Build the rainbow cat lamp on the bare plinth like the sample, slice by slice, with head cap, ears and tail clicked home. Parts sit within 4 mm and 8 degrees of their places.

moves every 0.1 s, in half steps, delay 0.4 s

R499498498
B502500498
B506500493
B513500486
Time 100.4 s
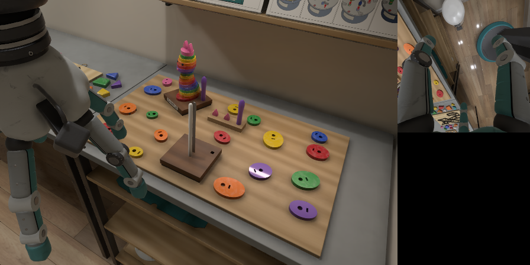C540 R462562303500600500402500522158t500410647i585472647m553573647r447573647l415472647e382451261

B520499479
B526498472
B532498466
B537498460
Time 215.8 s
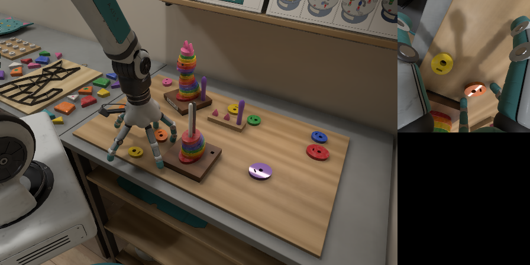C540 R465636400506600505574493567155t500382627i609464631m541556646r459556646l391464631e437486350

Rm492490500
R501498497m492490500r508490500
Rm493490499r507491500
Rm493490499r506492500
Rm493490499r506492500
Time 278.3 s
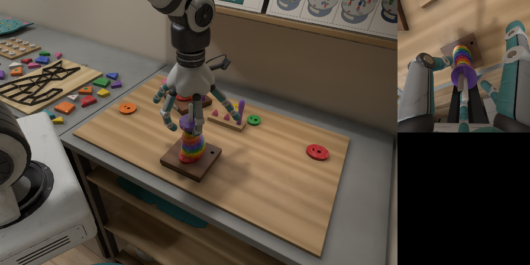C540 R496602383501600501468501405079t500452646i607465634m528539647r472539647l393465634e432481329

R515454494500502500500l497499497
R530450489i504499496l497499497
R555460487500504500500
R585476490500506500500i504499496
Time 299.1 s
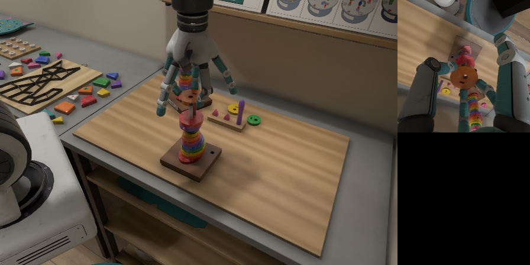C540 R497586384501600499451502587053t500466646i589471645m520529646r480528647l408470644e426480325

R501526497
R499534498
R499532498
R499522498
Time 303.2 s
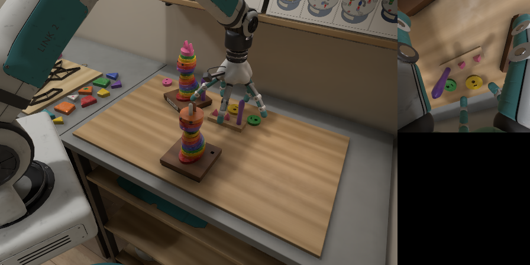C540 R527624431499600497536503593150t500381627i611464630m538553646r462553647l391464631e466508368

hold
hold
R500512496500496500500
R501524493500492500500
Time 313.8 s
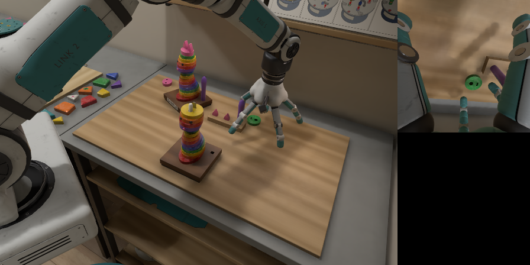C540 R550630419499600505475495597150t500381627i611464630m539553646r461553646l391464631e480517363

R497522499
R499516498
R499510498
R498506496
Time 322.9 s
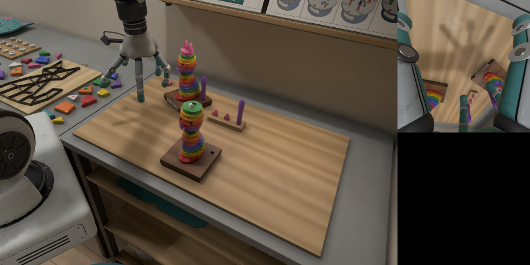C540 R461606434506600502592494539142t500381627i611464630m535548646r465547647l389464630e432486353

R499554579504488498500
R502544566504492498500
R506530550504494498500
R509520535
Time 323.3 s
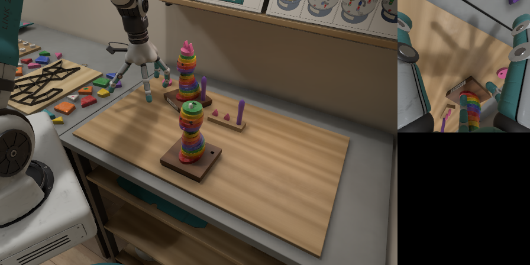C540 R458621456507600503586493551142t500381627i611464630m535548646r465547647l389464630e434498373

R506508519
hold
hold
R500498496
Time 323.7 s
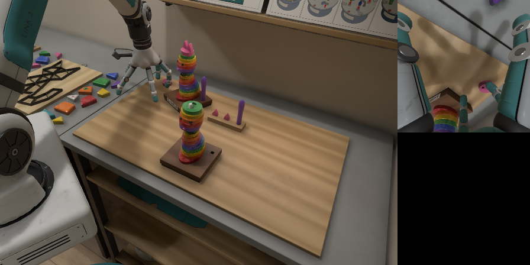C540 R458631471507600505582491556142t500381627i611464630m535548646r465547647l389464630e436510386

Rm497497500r503497500
hold
Rm498497500
Rr501499500
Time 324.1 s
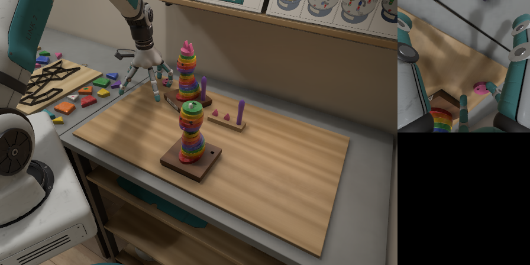C540 R459633474507600505582491557142t500381627i611464630m535548646r465547647l389464630e436512388

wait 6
R501502493500498500500
R504504490500496500500
R509500505
R514494522
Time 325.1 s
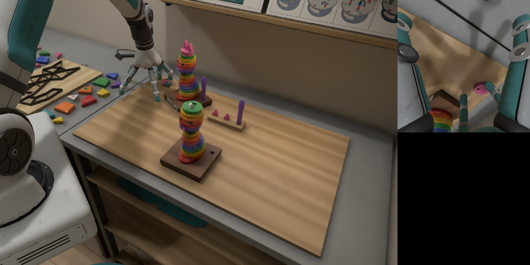C540 R459633474507600506582491557137t500381627i611464630m533545646r468545647l389464630e436512388

R514500529
R513508525
R509512516
R506510508
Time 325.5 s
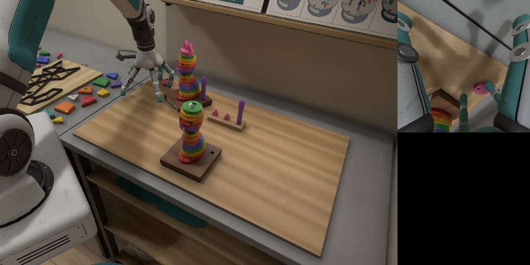C540 R460633474507600506581491558137t500381627i611464630m533545646r468545647l389464630e437513388

R502506504
R500502500
R498500496
hold
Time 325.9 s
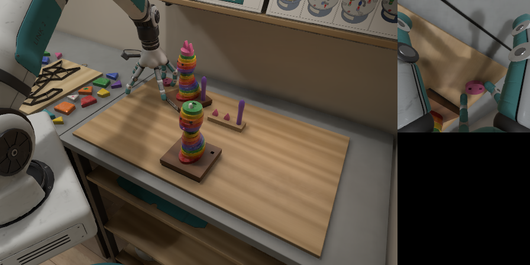C540 R463636479507600505581491558137t500381627i611464630m533545646r468545647l389464630e438518392

hold
hold
Rm495493500r505493500
hold
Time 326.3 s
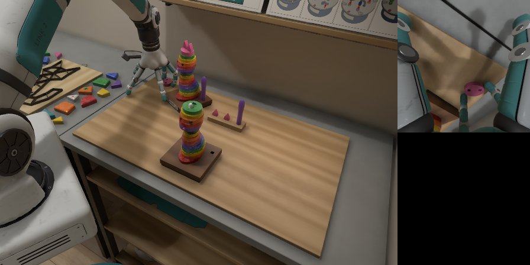C540 R463636480507600506581491558137t500381627i611464630m533545646r468545647l389464630e439519392

Rm495493500r505493500
Rm495494500r504493500
Rm495494500r504493500
Rm495494500r504493500
Rm495494500r505493499
Rm494494499r507494499
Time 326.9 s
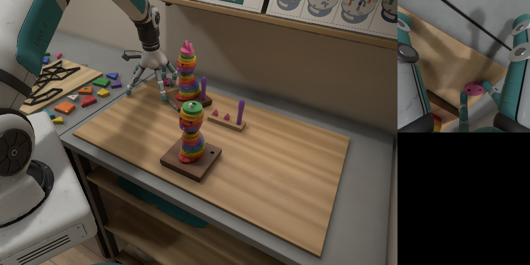C540 R463636480507600506581491558129t500381627i611464630m529540647r471540647l389464630e439519392

Rm493494499r509494498
Rm492493498r511496498
Rm491493497r512497498
hold
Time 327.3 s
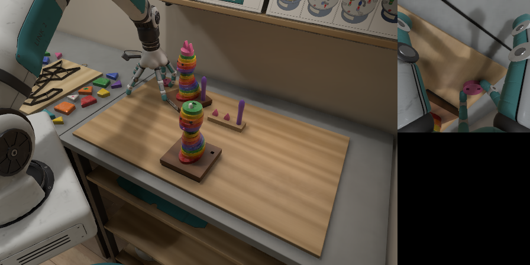C540 R463636480508600506581490558122t500381627i611464630m527536647r472535647l389464630e439519392

R498498494m492495498r510499498
R496488486500502500500r509501498
R494472476500506500500r508502498
R495454463500512500500r507503499
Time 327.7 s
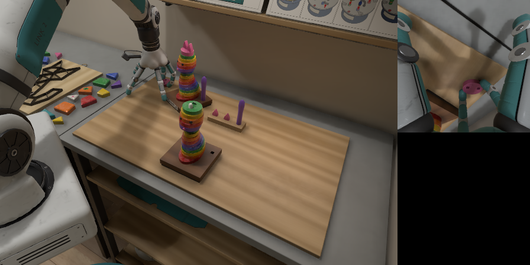C540 R463636480508600506581490558119t500381627i611464630m527535647r475530646l389464630e439519392

R497444451500520500500
R498436440500530500500
R498430434499538498500
R501430430499542498500
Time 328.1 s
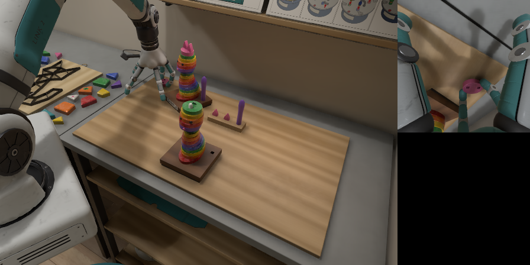C540 R462634478508600506582490556118t500381627i611464630m528533647r475531646l389464630e438516390

R503432431500544500500
R506432432500548500500
R507434434497550499500
R509438435497550499500
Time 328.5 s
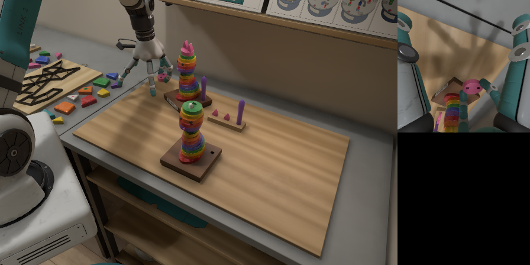C540 R462621466509599504592490538119t500381627i611464630m527532647r474533646l389464630e436503379

R512440436499550498500
R516440435499552498500
R519442433499552498500
R524446433497552499500
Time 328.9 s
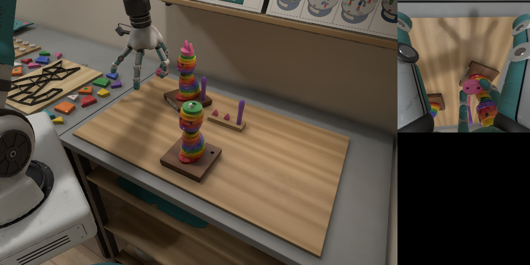C540 R463607451511599501599489503119t500381627i611464630m527532647r474533646l389464630e434493365

R529448435497552499500
R532452437499552498500
R535452435499550498500
R540454431498550501500
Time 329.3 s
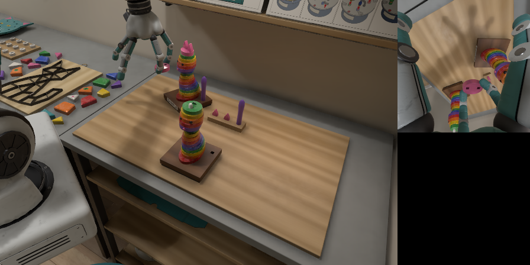C540 R466594437511599496593488465119t500381627i611464630m527532647r474533646l389464630e432486352

R545458431498550501500
R548462429497548499500
R549466427497544499500
R551476426499540498500
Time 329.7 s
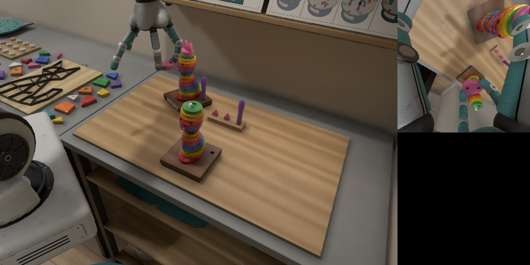C540 R473584423509599492572488432119t500381627i611464630m527532647r474533646l389464630e430483341

R552486428499536498500
R547500437497530499500
R540514446497524499500
R529524461497516499500
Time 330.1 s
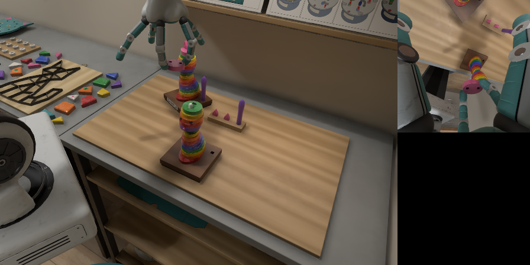C540 R483575408505599488543487411119t500381627i611464630m527532647r474533646l389464630e429481333

R519524474500508500500
R509514485
hold
R499498498499500498500
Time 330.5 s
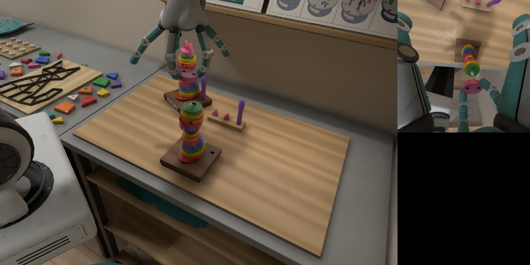C540 R493575395503599487521486403119t500381627i611464630m527532647r474533646l389464630e429481330

R499498498
hold
R499500498
R498514501499502498500
